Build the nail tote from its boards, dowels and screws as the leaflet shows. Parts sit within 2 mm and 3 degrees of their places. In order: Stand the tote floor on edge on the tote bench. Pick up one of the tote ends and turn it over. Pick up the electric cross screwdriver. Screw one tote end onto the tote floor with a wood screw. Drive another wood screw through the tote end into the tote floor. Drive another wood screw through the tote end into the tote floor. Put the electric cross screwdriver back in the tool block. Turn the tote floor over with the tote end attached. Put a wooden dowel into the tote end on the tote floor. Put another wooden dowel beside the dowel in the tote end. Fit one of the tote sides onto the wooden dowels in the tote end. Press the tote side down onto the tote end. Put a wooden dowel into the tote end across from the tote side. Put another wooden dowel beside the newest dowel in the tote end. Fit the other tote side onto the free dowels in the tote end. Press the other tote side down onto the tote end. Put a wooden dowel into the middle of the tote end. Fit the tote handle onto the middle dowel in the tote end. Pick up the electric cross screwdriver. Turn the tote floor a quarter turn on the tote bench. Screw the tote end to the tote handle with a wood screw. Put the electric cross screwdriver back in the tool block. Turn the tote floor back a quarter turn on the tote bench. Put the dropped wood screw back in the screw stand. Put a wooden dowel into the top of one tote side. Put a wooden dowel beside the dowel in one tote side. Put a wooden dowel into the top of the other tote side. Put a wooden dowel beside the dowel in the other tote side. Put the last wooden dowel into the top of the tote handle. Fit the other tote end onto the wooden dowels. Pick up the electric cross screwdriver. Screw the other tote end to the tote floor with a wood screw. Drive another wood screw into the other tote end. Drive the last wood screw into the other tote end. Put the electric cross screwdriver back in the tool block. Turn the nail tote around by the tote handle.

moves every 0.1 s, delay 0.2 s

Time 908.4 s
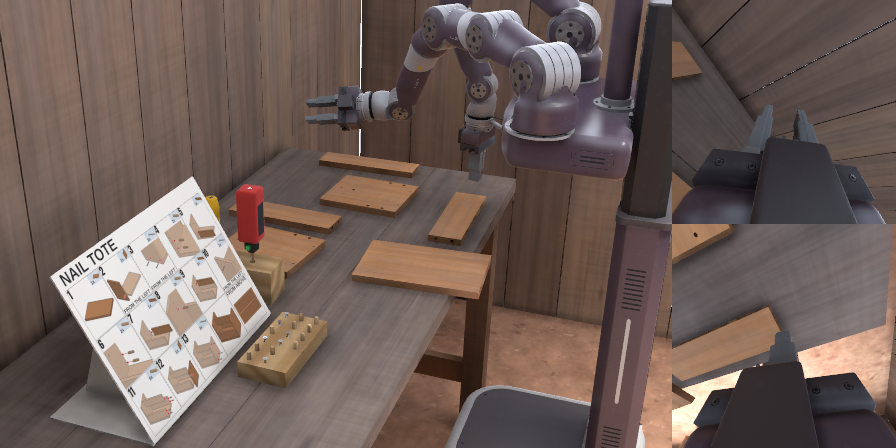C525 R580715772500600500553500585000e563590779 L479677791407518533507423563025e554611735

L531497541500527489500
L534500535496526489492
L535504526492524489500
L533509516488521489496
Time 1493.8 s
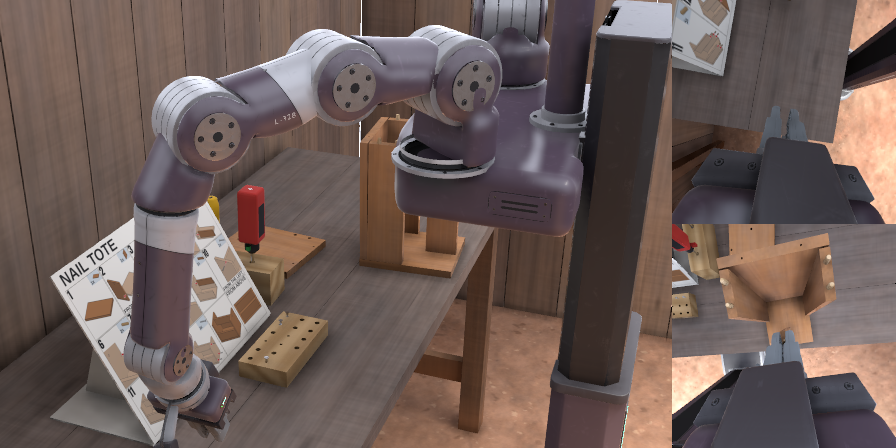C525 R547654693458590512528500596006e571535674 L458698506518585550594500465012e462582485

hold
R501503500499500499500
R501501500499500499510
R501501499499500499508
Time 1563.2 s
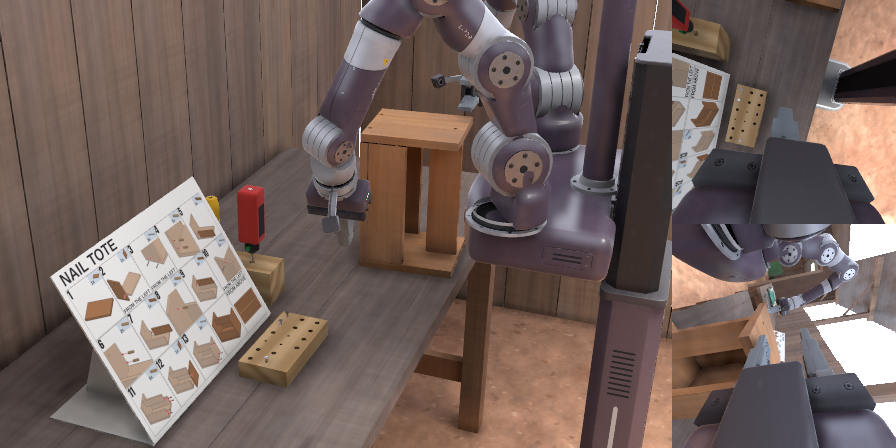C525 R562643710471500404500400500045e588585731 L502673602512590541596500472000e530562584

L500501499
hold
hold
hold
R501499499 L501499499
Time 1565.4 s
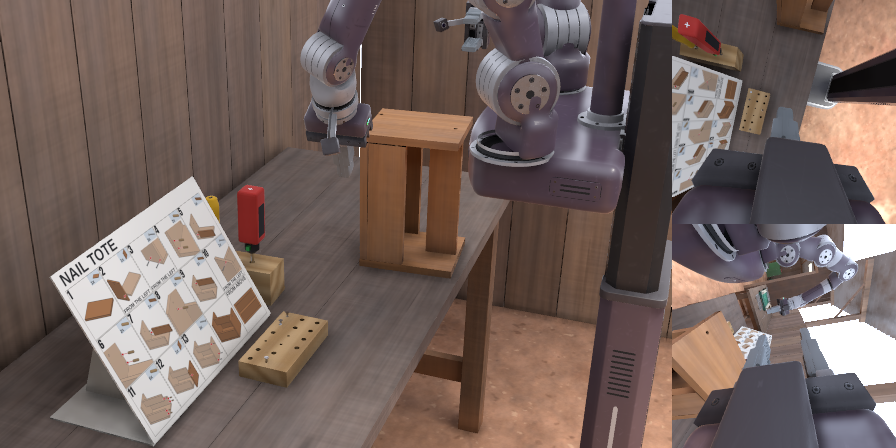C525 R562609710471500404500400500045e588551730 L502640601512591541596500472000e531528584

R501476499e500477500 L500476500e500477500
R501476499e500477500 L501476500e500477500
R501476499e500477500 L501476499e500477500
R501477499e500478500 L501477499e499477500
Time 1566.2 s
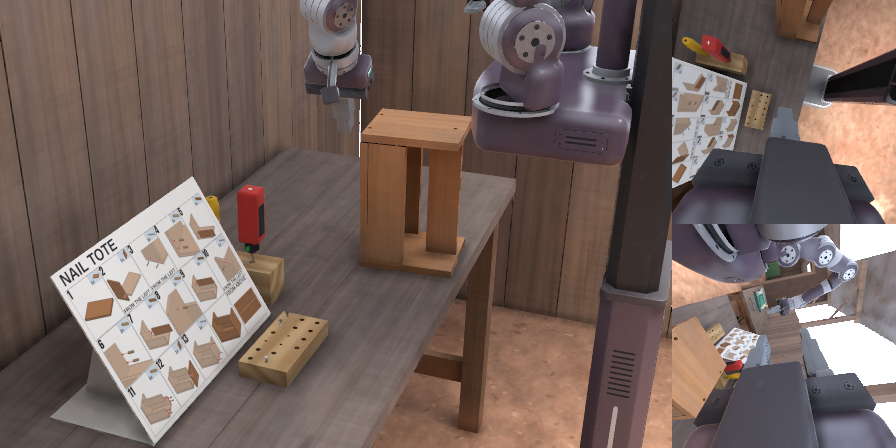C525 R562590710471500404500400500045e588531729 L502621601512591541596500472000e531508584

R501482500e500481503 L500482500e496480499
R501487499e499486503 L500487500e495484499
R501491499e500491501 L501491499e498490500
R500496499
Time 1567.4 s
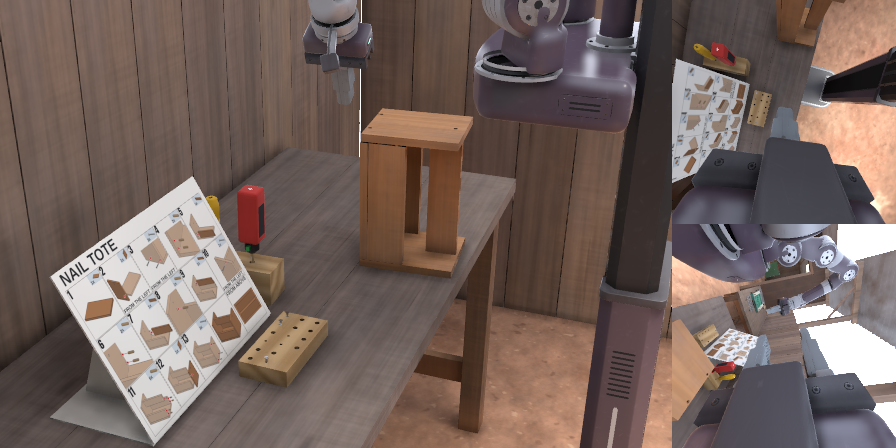C525 R562581709471499404500400501045e586523727 L501611600512591540596500472000e528499580

B501557499
B502561500
B502562500
B501558499
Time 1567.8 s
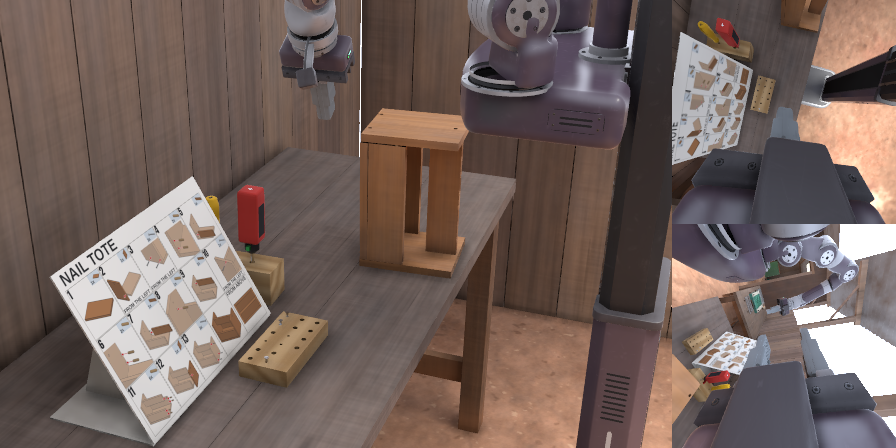C525 R552581685471500404500400500045e578523706 L491612576512590541596500472000e519500559

B501551499
B501541499
B501528500
B501514500
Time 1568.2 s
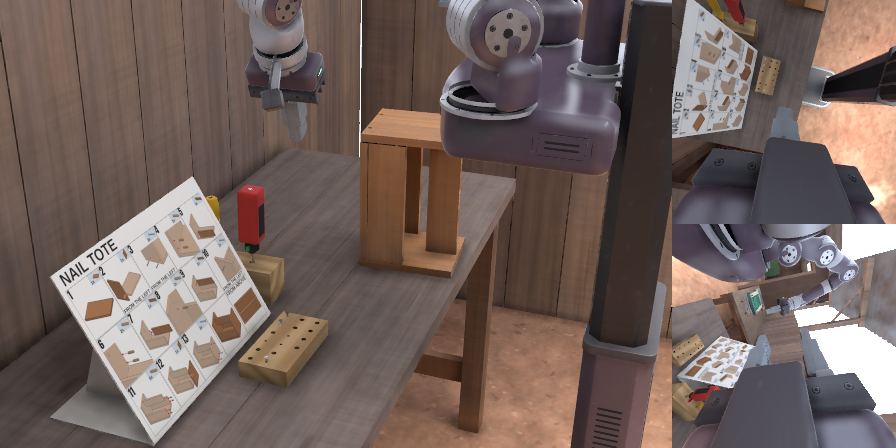C525 R544581665471500404500400500045e570523686 L483612556512590541596500472000e511499540

hold
hold
hold
hold
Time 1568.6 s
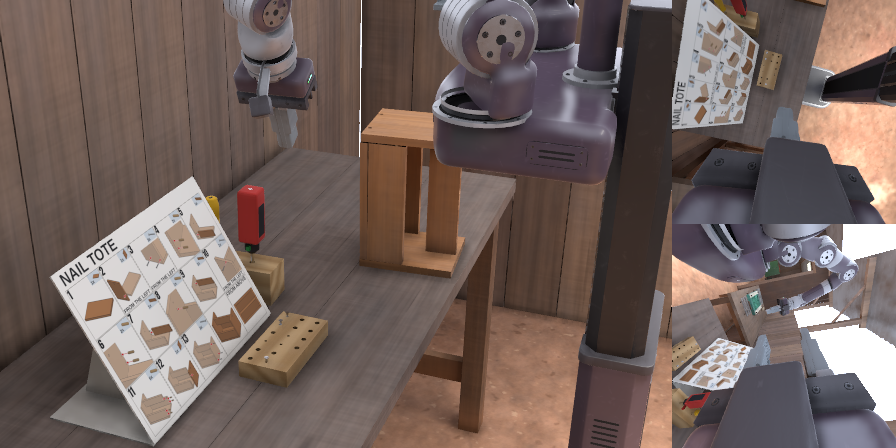C525 R543581663471500404500400500045e569523683 L482611554512590541596500471000e510499537

hold
hold
L500500498
hold
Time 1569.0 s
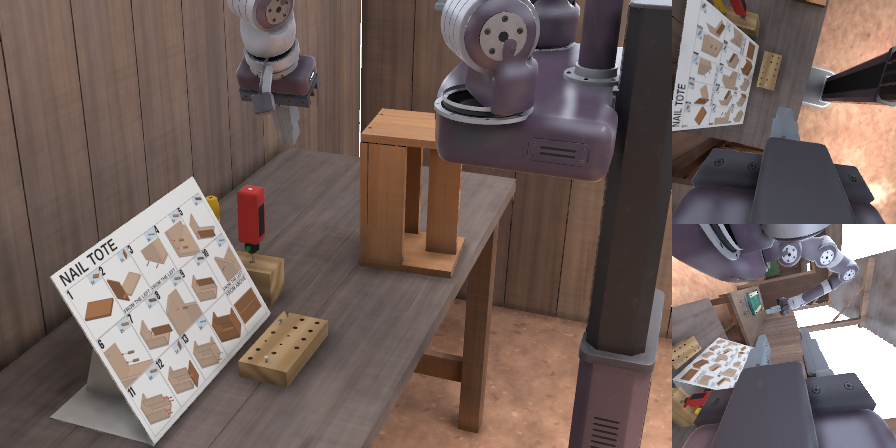C525 R543581662471500404500400500045e568523683 L482611554512590541596500472000e510499536

hold
hold
R493501499501502500500
R482504498502506500503
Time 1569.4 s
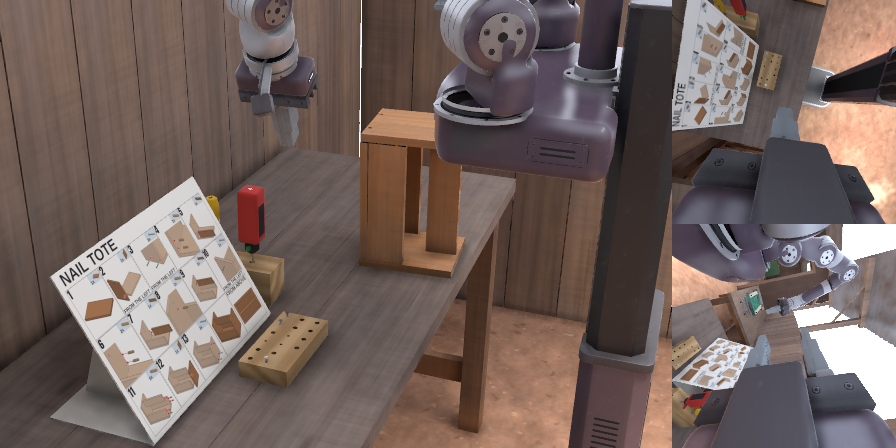C525 R543581663471500404500400500045e568523683 L482611554512591541596500471000e510499536

R465508498503511500500
R450512499503515500500
R440515502504519499500
R436517505504522498504
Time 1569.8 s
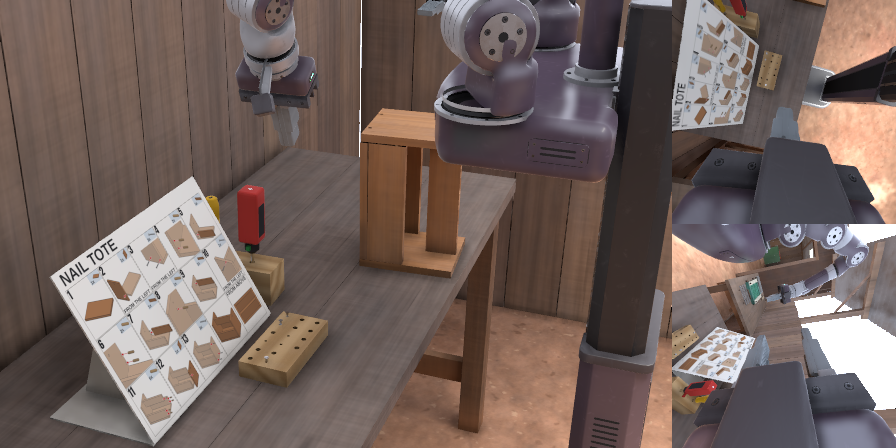C525 R530584662459503409500400497048e564524682 L482611554512591541596500472000e510499536

R436517508504523496500
R437518511504524495500
R438520515503525493500
R439523518502526491504
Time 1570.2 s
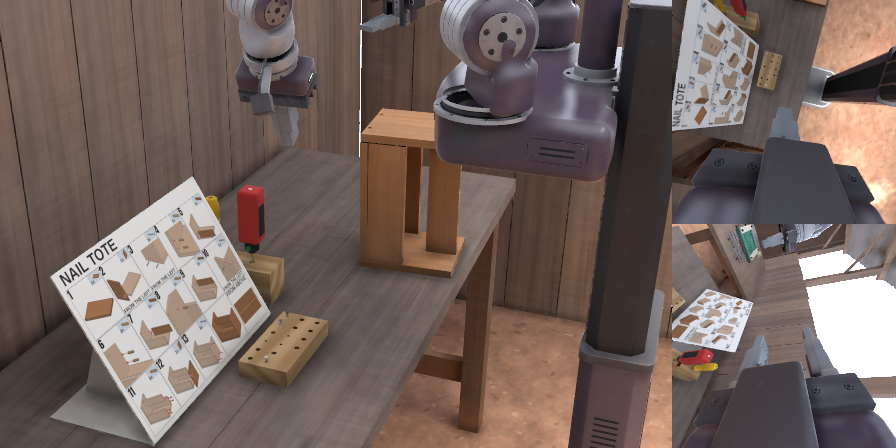C525 R503592665434510426493401492052e556525679 L482612554512591541596500472000e510499536

R442525521501527490500
R446526523500528489503
R450527525499528488500
R456528526498528488500
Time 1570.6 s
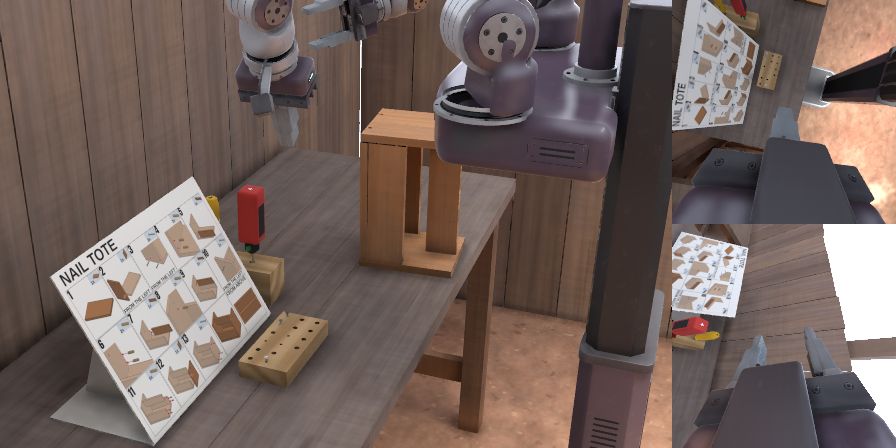C525 R478603672414522453477403496059e547528676 L482612554512591541596500472000e510499536

R462528526497528488500
R467528525496528488504
R472528523495527488500
R476527521493527488500
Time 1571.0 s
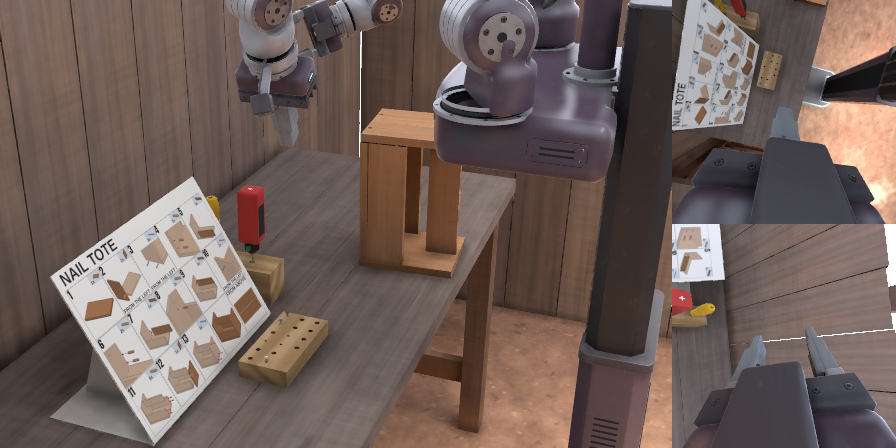C525 R461615683408536486462408512063e537532671 L482612554512591541596500472000e510499536

R480526517492526489500
R484527513490526490505
R487527509488526491500
R490526505487525491500
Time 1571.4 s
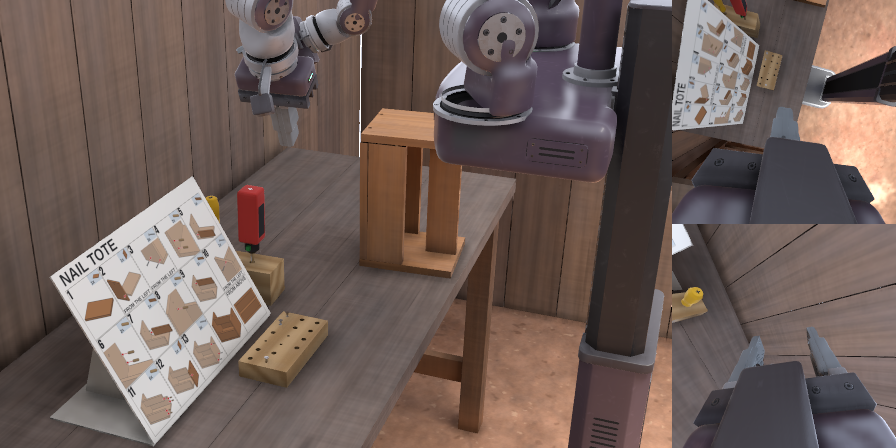C525 R451627690415551513457418537068e529536665 L482612554512591541596500472000e510499536

R492526498485523492500
R493525493485521493500
R496515493490513495500e484504493 Le500500500
R499505497496505498500e486496500 Le501500500
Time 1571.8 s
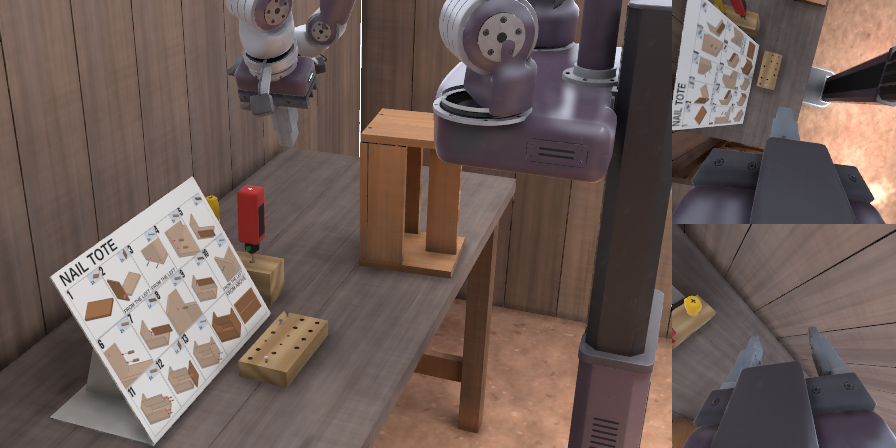C525 R447638690429565527465433566068e521541659 L482612554512591541596500472000e510499536

Re489494504 Le501501500
Re490495505 Le501501500
Re490495504 Le501501500
hold
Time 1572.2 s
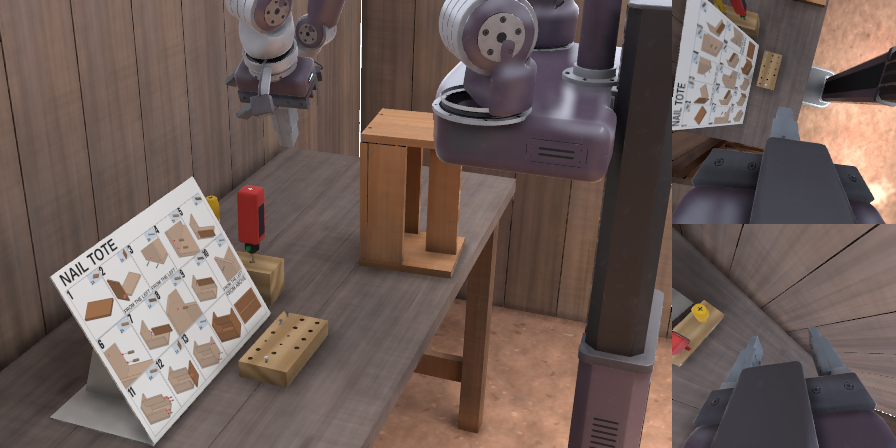C525 R447640689431567528466436570068e516539660 L482612554512590541596500472000e511500536

R501499499e493497503 Le501501500
hold
R502500499499501500503
R501510491493505497500
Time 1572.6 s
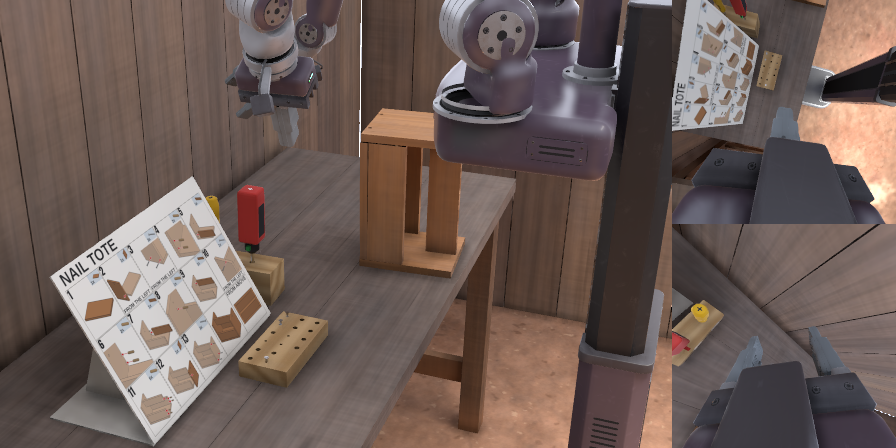C525 R447640689432567528466436569068e514538661 L482612554512590541596500471000e511500536

R501522480485510492500
R502529472480514489500
R504528468478515488500
R507527468479516487500
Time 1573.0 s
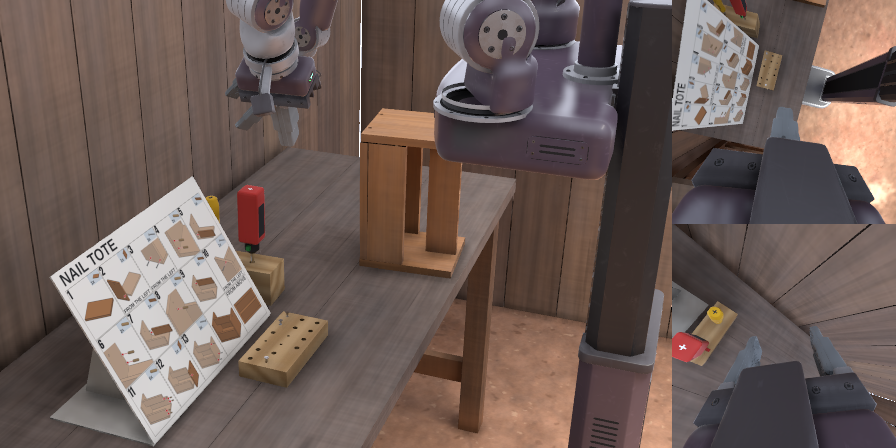C525 R447648682442578524471453583071e511541658 L482612554512590541596500471000e511500537

R508524470482516487500
R506517474486513490500
R505510484491509493500
R504506491495507494500
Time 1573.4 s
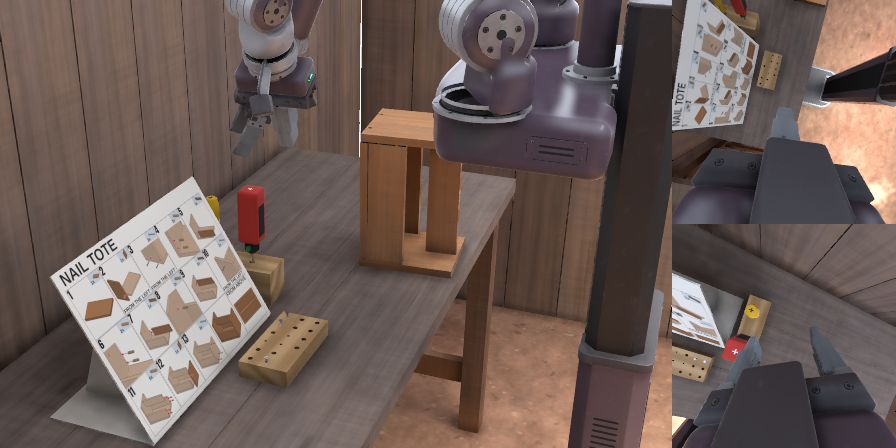C525 R450658670461591512485481597071e507545653 L482612554512590541596500471000e511500537

R504505493497506495500
R504504492497506495500
R504504490496506496500
R505506488494508494500
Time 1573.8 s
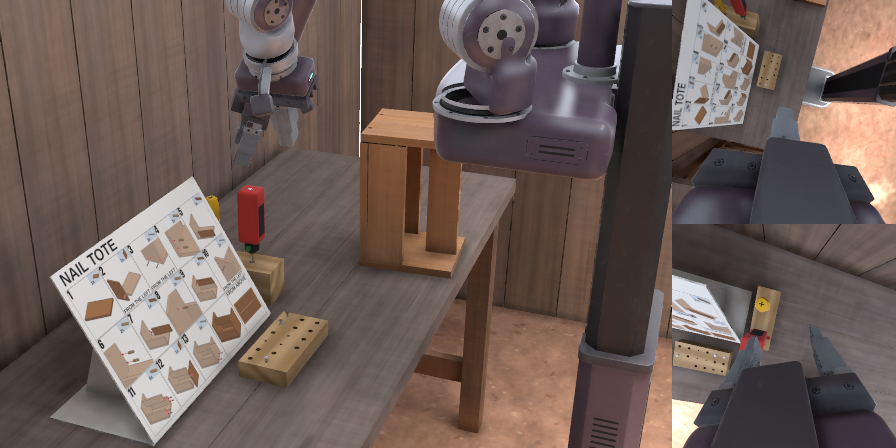C525 R451660667469595510493488599071e505547651 L482612554512590541596500472000e511500537

R507509483492514490500
R509511478491518487500
R510511476492520486500
R509508480494519487500
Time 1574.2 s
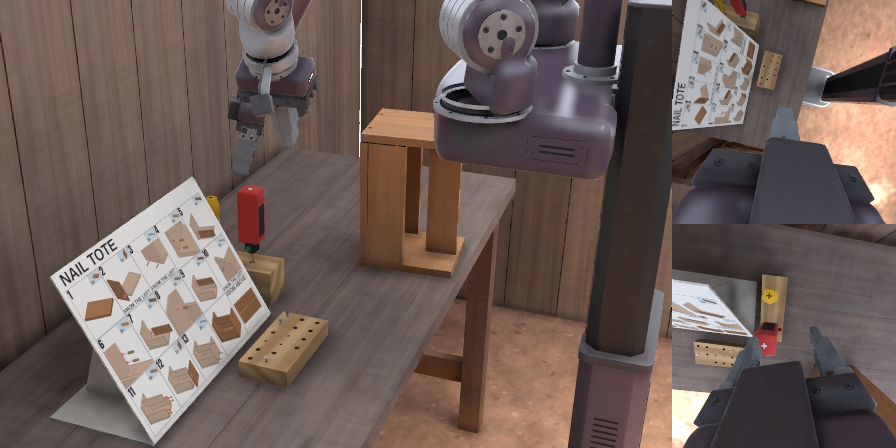C525 R454664660484599504511498599071e503551648 L482612554512590541596500472000e511500537

R507505485496514490500
R505503491498509494500
hold
hold
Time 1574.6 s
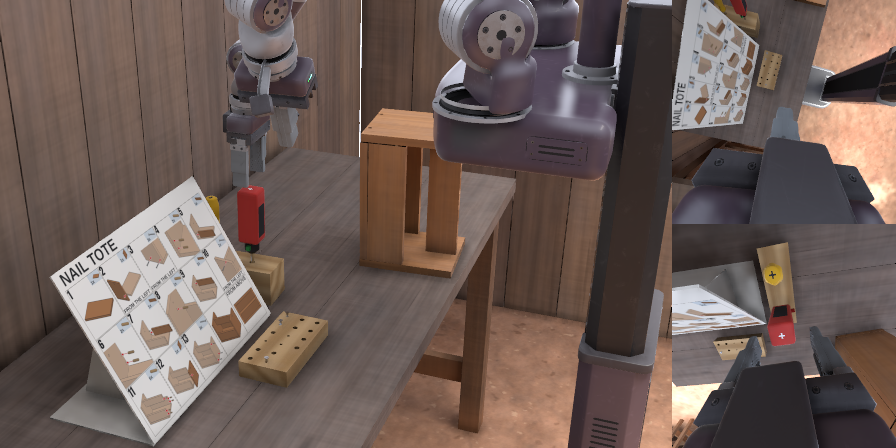C525 R456667653499600501532500595071e502556645 L482612554512590541596500471000e511500536

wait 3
R501499501
hold
hold
R502505500
R502513499
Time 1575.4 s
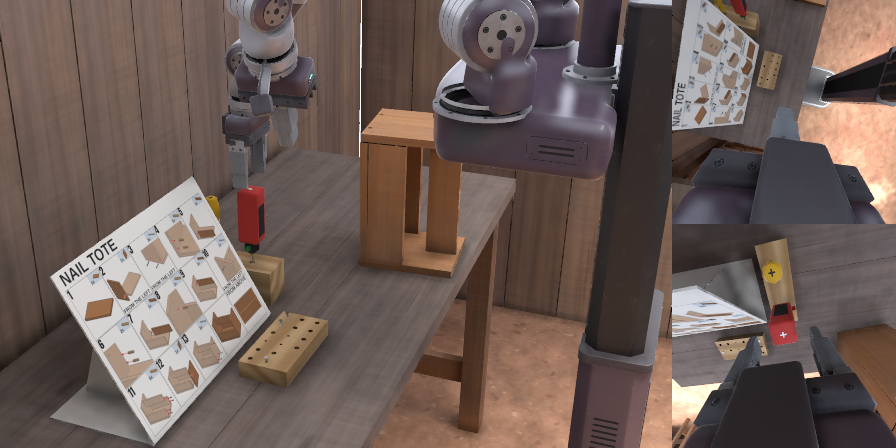C525 R456667653500600500532500595071e502557645 L482612554512590541596500471000e511500537

R502524499
R502532499500501501500
R502537499
R501537500
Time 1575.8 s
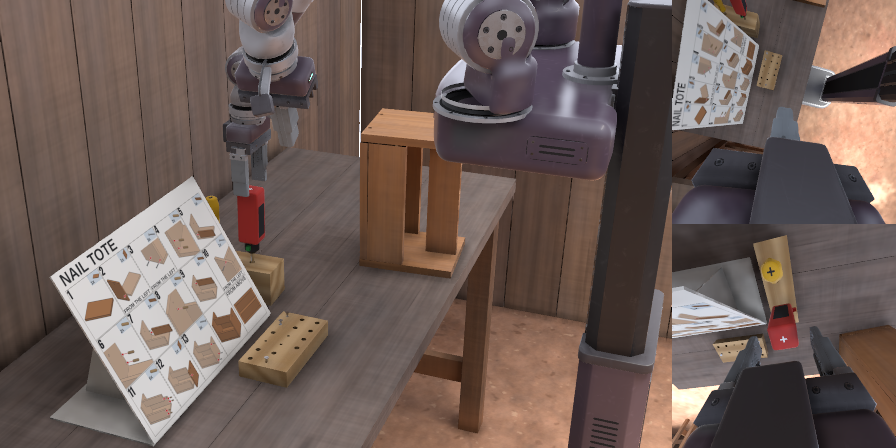C525 R457675653500600500532500595071e501565645 L482612554512590541596500472000e511500537

R501531500
R501525501
R501515500
R501508500
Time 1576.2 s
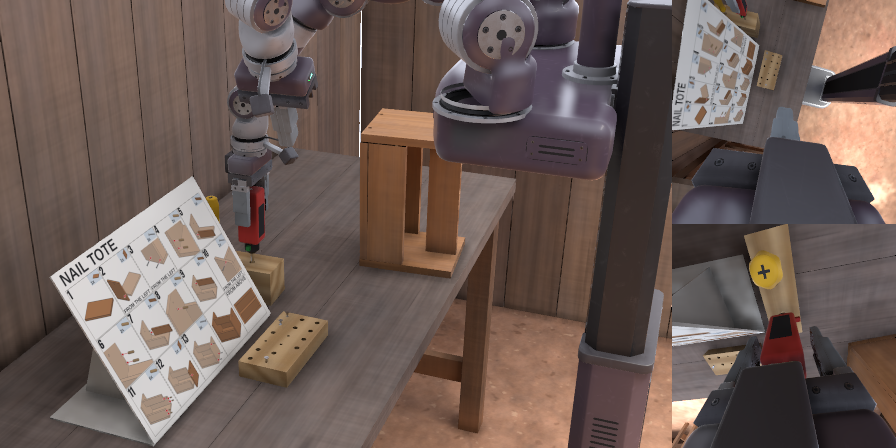C525 R457689652500600500533500594071e502579645 L482612554512590541596500472000e511500537

R501502500
hold
hold
R501499501500500500460
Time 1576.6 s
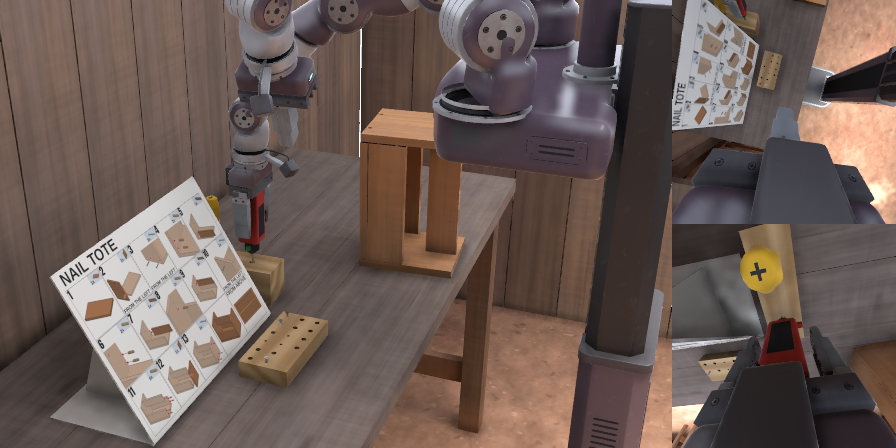C525 R457692652499600500533500594071e502582645 L482612554512590541596500471000e511500536

R501499500500500500460
R501499500500500500460
R501499500500500500490
R501499500499500500490
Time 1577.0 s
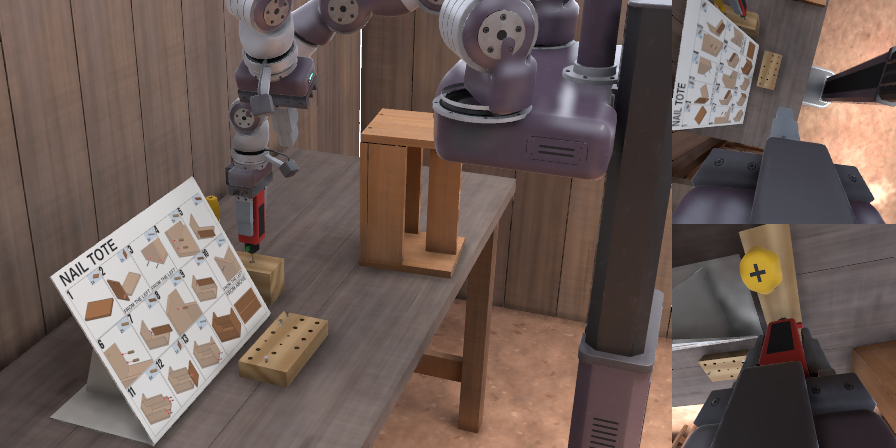C525 R457692653499600501533500594046e502582645 L482612554512590541596500471000e511500537

R501499500499500500490
hold
R502499500
hold
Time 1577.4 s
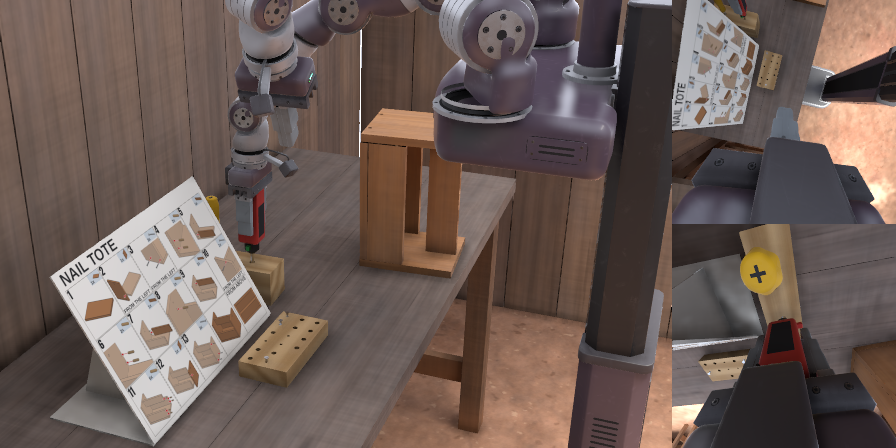C525 R456692653500600500533500594046e502582645 L482612554512590541596500471000e511500537

hold
R501499500500500500500
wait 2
R502490500
R502480500
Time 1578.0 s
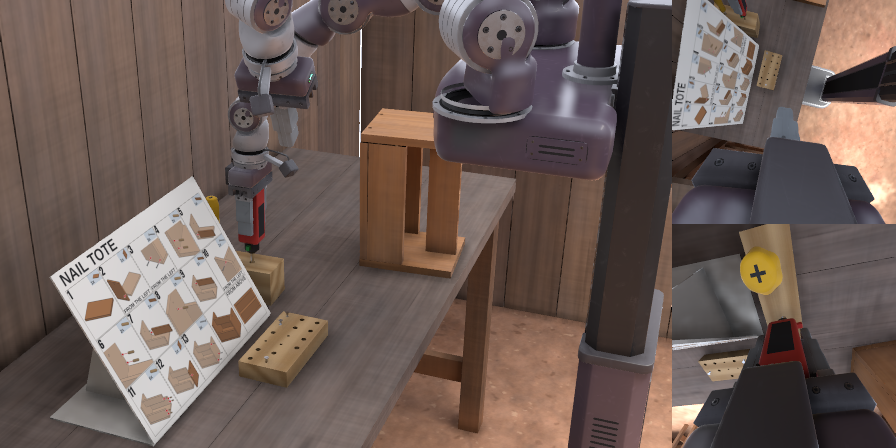C525 R456692653499600500533500594046e502582645 L482612554512590541596500471000e511500537

R502463499
R503451496
R507452486
R512464474
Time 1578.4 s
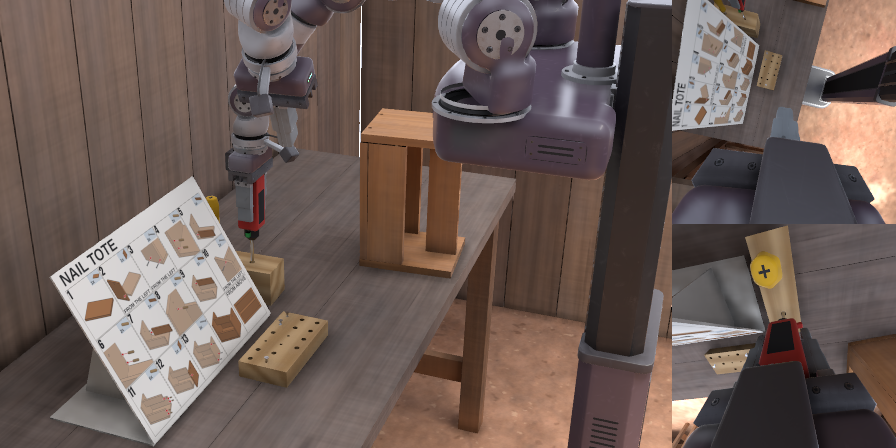C525 R457680652499600501533500594046e501567645 L482612554512590541596500471000e511500536

R517482460
R520496448500501499500
R522505441
R521508441499501500500
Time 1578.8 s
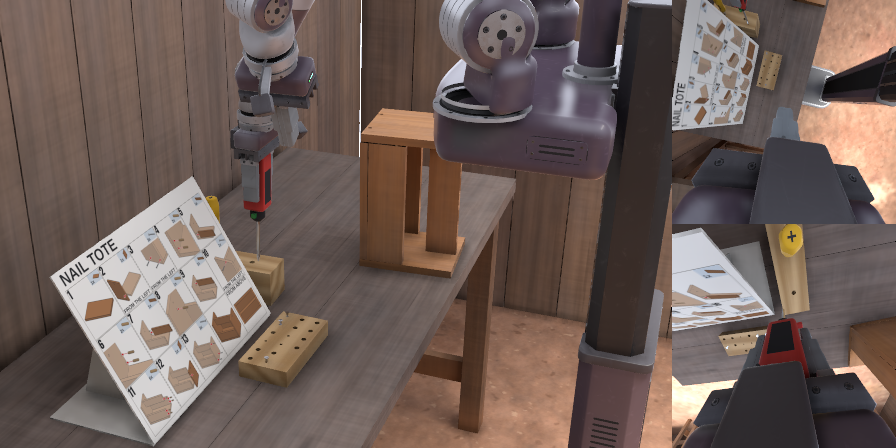C525 R463671637499600501534500594046e501554635 L482612554512590541596500471000e511500536

R519510447
R516511454499501499500
R511513470
R506515484499501500500
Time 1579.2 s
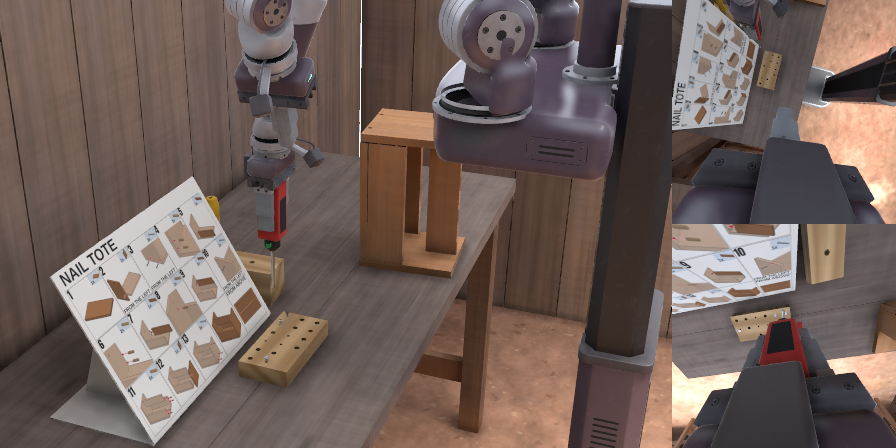C525 R471675615500600501535499594046e502555620 L482612554512590541596500471000e511500537

R502513494
R501508499
hold
hold
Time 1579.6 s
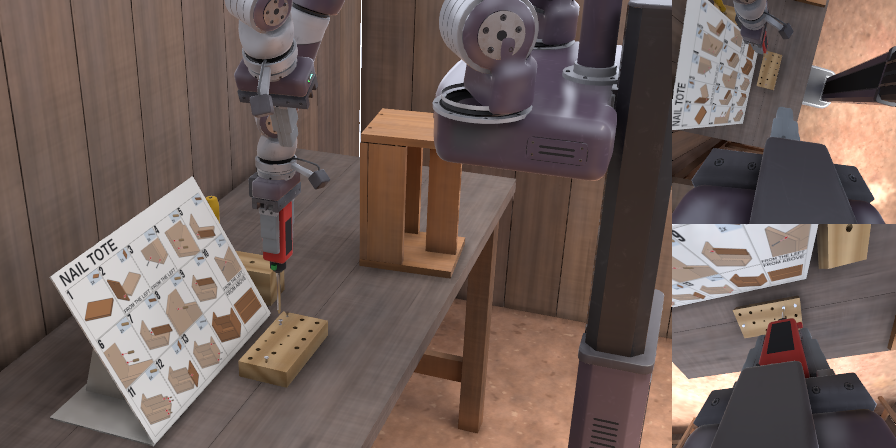C525 R472681611500600500536500593046e502560617 L482612554512590541596500471000e511500537

R501498500
hold
hold
R503500500
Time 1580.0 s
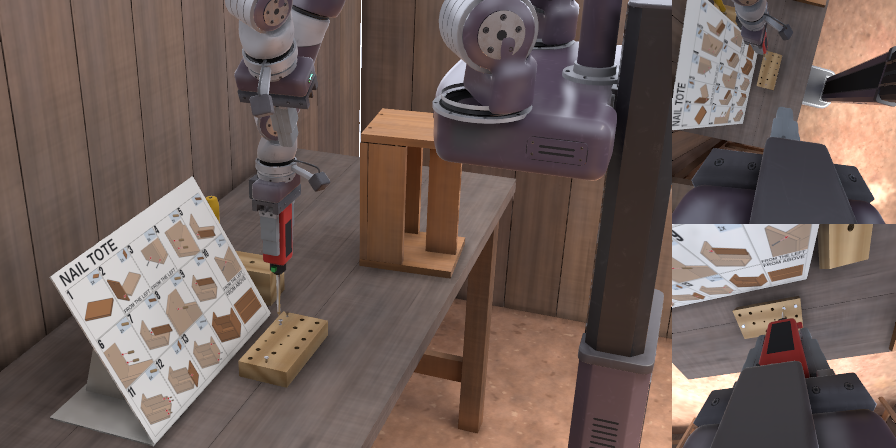C525 R472681610500600500536500593046e502561617 L482612554512590541596500472000e511500537

R504502500
R504503500
R502502500
R501503500
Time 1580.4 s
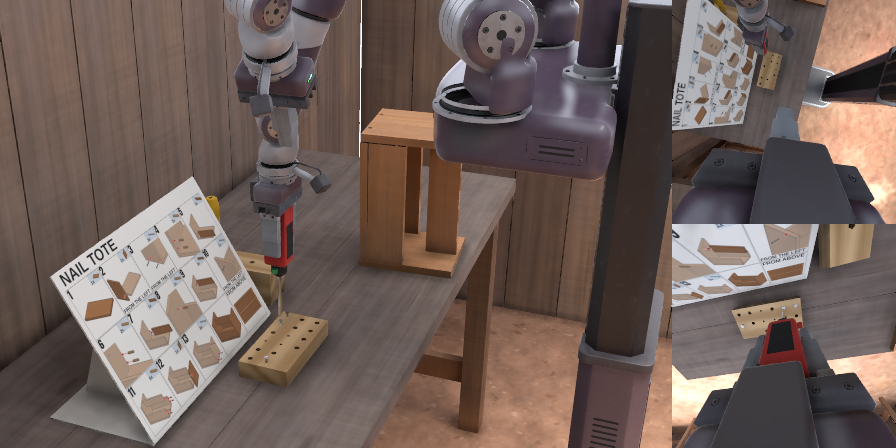C525 R473683610500600500536500593046e502562616 L482612554512590541596500471000e511500537

R501504500
R502504500
R503505501
hold
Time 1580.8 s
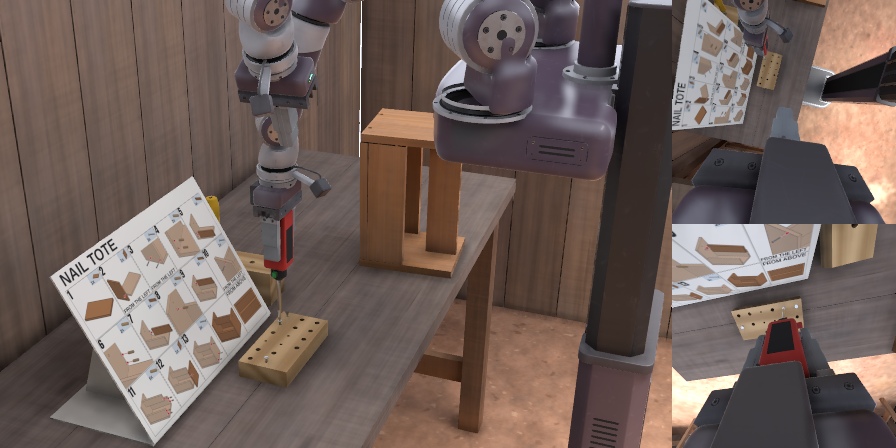C525 R473684610500600500536500593046e502563616 L482612554512590541596500471000e511500537

hold
R502503501500500500500
hold
hold
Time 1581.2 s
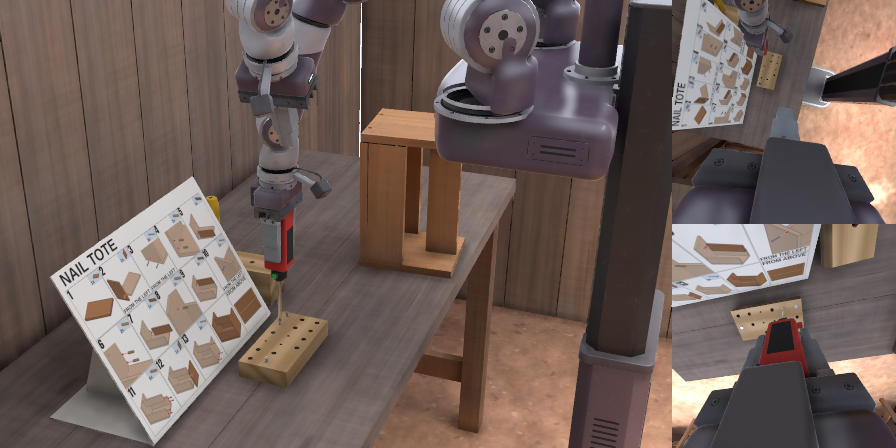C525 R473684610500600500535500594046e502564616 L482612554512590541596500471000e511500537

R503503501500500500500
hold
hold
R503501501
